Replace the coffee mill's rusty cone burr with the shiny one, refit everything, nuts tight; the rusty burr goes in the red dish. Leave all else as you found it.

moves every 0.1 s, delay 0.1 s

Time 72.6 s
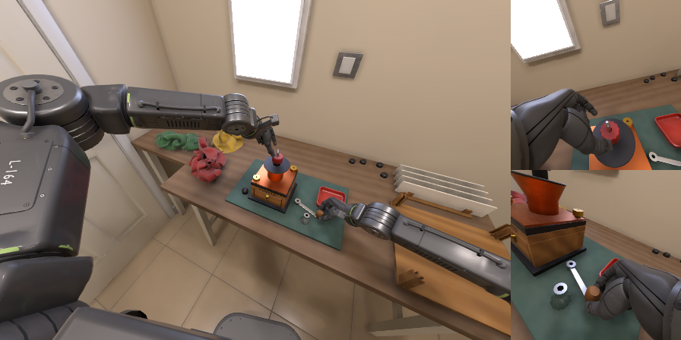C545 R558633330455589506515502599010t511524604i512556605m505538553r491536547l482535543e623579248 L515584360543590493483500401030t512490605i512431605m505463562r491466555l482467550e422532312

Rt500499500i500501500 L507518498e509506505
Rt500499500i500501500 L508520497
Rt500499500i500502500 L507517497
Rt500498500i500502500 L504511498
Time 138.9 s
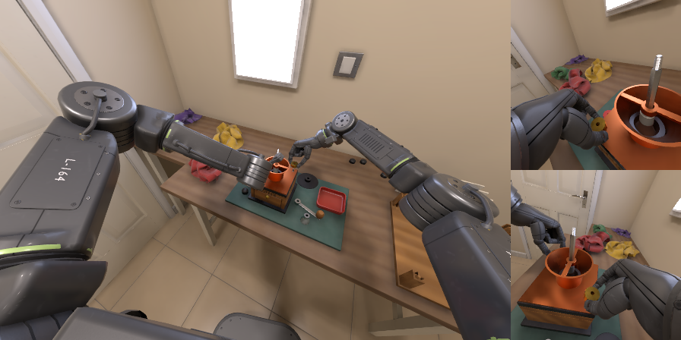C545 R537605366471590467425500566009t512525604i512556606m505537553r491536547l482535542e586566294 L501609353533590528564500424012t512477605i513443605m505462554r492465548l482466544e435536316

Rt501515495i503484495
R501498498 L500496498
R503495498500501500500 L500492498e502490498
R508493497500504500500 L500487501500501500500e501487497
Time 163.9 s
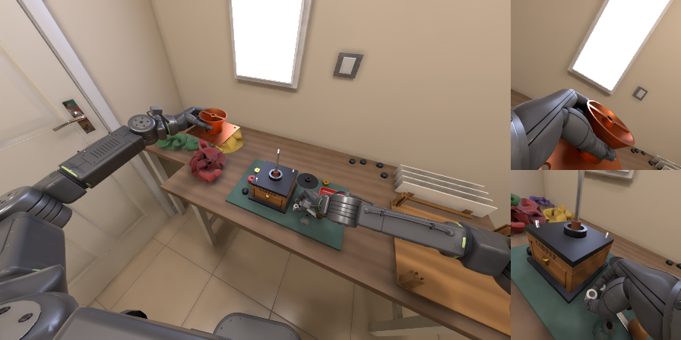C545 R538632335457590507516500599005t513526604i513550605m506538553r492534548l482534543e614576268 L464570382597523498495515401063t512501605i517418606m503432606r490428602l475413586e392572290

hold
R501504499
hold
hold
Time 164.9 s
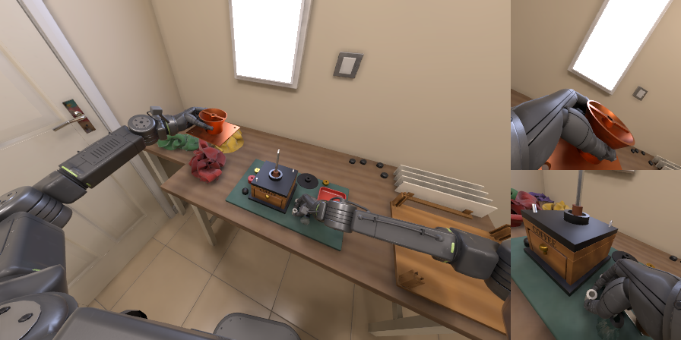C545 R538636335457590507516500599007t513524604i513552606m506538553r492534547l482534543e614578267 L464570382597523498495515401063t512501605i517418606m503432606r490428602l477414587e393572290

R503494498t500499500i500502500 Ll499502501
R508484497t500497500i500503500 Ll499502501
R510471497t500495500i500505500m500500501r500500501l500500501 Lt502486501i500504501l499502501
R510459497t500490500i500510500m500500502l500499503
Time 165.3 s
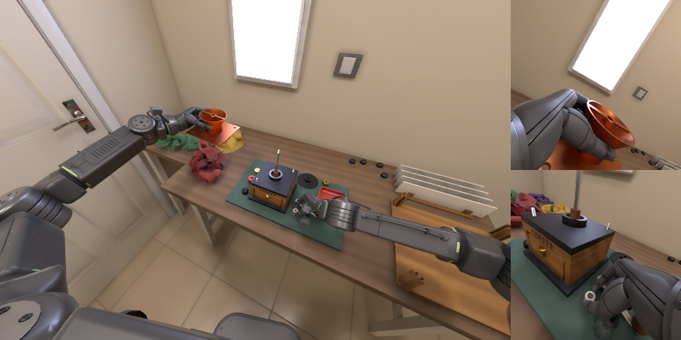C545 R539631335457590508517500599012t513522604i513555606m506538553r492534548l482534543e615575266 L464570382597523498495515401063t512501605i517418606m504432606r490428602l476419589e393572290

R507449498t500486500i500514500m500499506r500500504
R503441499t500483500i500517500m500499506l501499505e507469501
R496441505t500488500m500499506e501469509
R488446514t500494500r500501503e492474519
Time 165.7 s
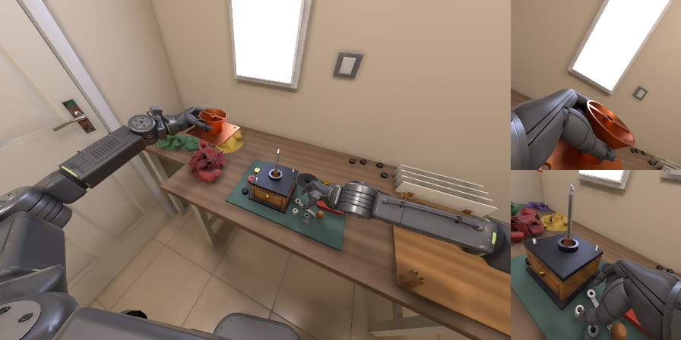C545 R541613335457590508517500599037t513505605i513573606m506536560r492534552l482533548e618566266 L464570382597523498495515401063t512501605i517418606m504432606r490428602l476420590e392572290

R480460525r500500504e484481528
R475478534m499501501r500500503l500500501
R473492538l500500501
R475500536m500500501
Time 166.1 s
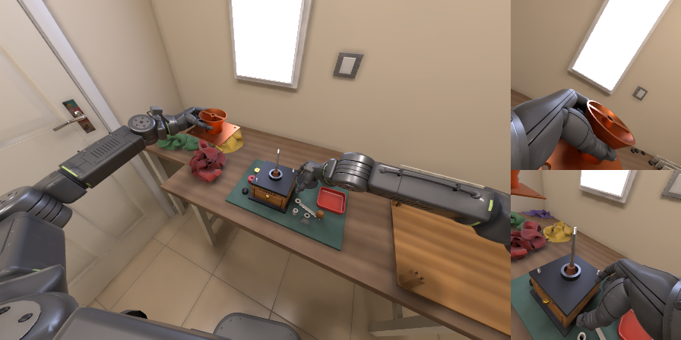C545 R533603346457590507516500599040t513503605i513575606m505537562r492534555l482533550e611561276 L464570382597523498495515401063t512501605i517418606m504432606r490428602l476420590e393572290

R479502531
R483502524 Lt501485501i501504501m500509498l500498499
R486501519
R489501516
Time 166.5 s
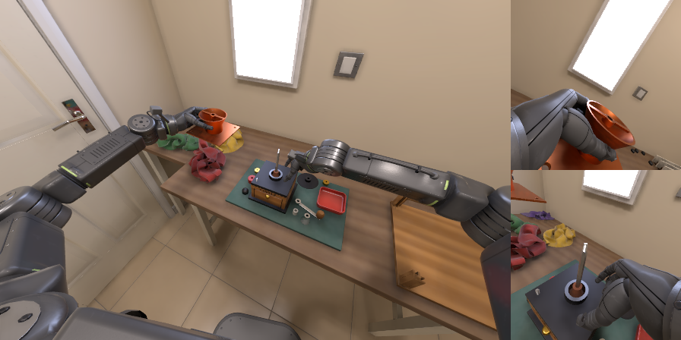C545 R526603355457590507516500599040t513503605i513575606m505536563r492534555l482533550e603562284 L464570381597523498495515401063t512501605i517418606m503432606r490428602l477419589e393572290

R492501511
R496500506 Ll499497499
hold
hold
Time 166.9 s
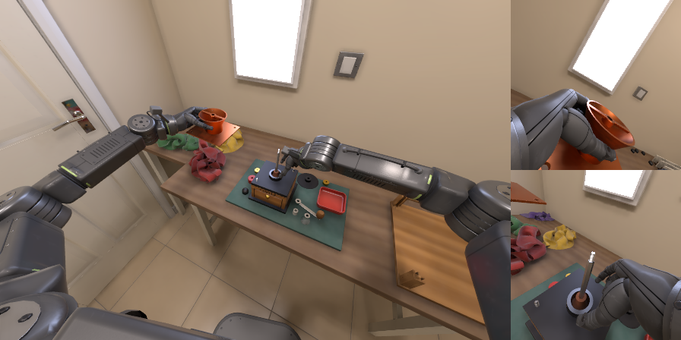C545 R524604359457590507516500599040t513503605i513575606m505536563r492534555l482533550e600562286 L464570381597523498495515401063t511501605i517418606m503432606r490428602l476417588e393572290

Lt503485501l499497498
hold
R500501499 Ll499494496
R498505499 Ll499493495
R495511499500500501500
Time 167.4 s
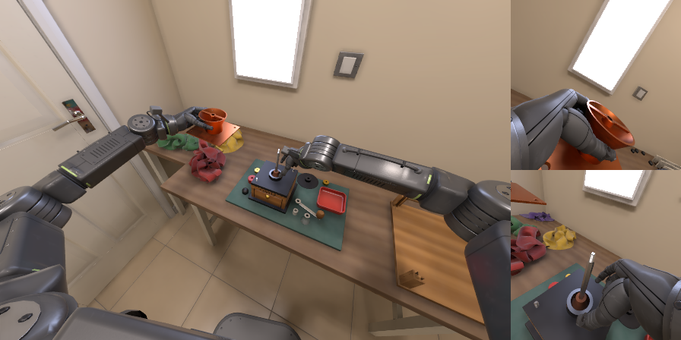C545 R524604359457590507517500599040t513503605i513575606m505536563r492534555l482533550e600563286 L464570381597523498495515401063t512501605i517418606m503432606r490428602l476412585e393572290

R493517500
R492520500e491508505 Lt502486501l500501501
R493517500e491507505
R494511499
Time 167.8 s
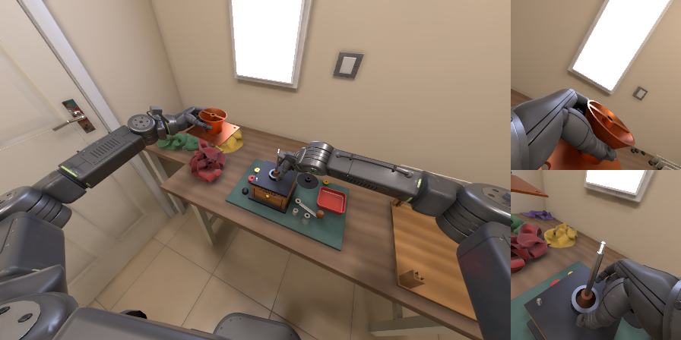C545 R521610359457590507516500599040t513503605i513575606m505536563r492534555l482533550e597565288 L464570381597523498495515401063t512501605i517418606m503432606r490428602l475409583e393572290

hold
R500502499
hold
Rt500502500i500499500
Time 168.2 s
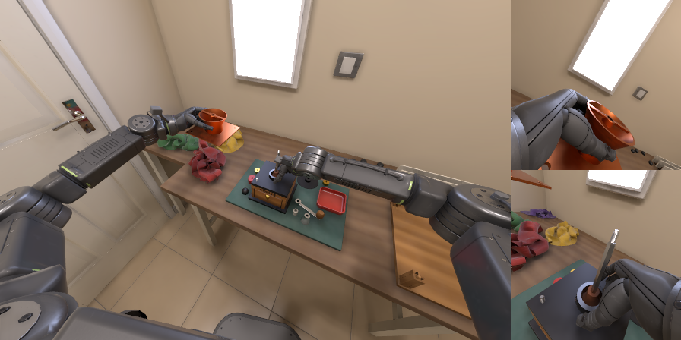C545 R520612359457590507516500599040t513503605i513575606m505536563r492534555l482533550e597566288 L464570381597523498495515401063t512501605i517418606m503432606r490428602l476410584e393572290

Rt500508500i500493500
Rt500511500i500489500 Li500503500m501508498l500501501
Rt500503500i500497500
Rt500497500i500500499
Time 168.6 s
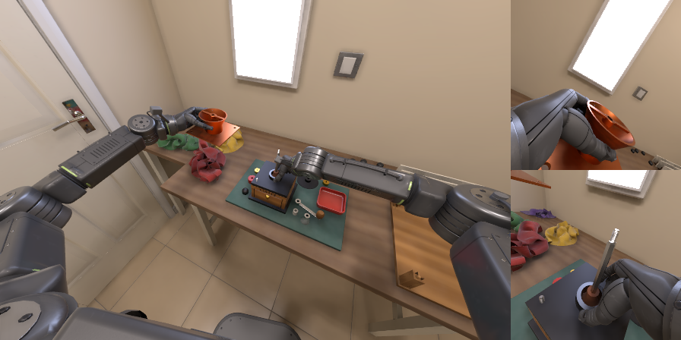C545 R520612359457590507516500599030t513509605i513569606m505536563r492534555l482533550e597566288 L464570381597523498495515401063t512502605i517419607m504433606r490428602l476410585e393572290

Rt500502500i500496500
Rt500509499i500489499m500500498r500500498l500500498
Rt501516498i501484498m500500497
Rr500500497 Li501501500l500501501
Rt501516498i502484497m500500497l501500498
Rm500500497r500500498
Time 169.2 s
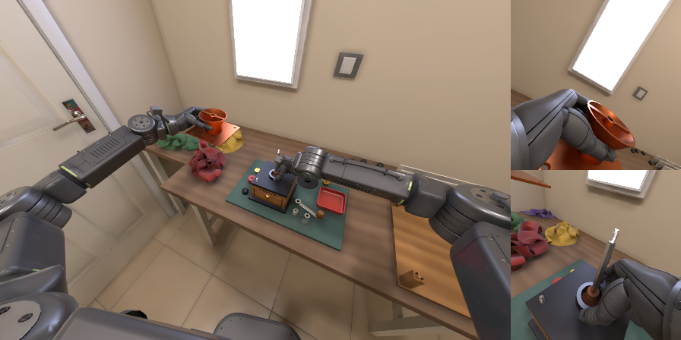C545 R520612359457590507516500599027t513511604i512566605m505536560r492534553l482533548e597566288 L464570381597523498495515401063t512502605i517419607m504433606r490428602l476411585e393572290

Rr500500498l501500498 Ll500503502
Rm500500497r500500498l500500498
hold
Rm500500497r499500498l500500498
Ll499502501
R501498498
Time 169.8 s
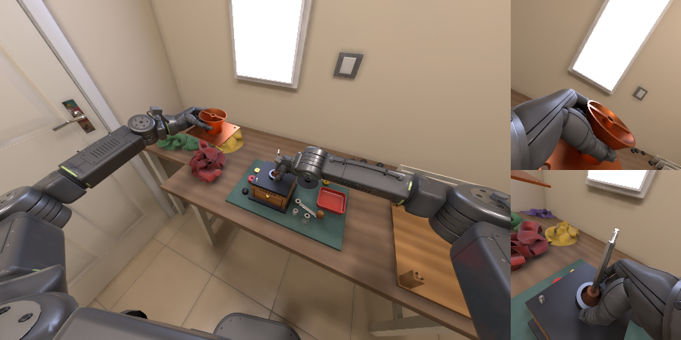C545 R520612359457590507517500599027t513511605i513565605m505536554r492534549l482533544e597566288 L464570381597523498495515401063t512502605i517419607m504433606r490428602l476414587e393572290

R501494498m500501499r500501499l500501499
R501488498 Li501502500l499496498
R501480499
R501474499
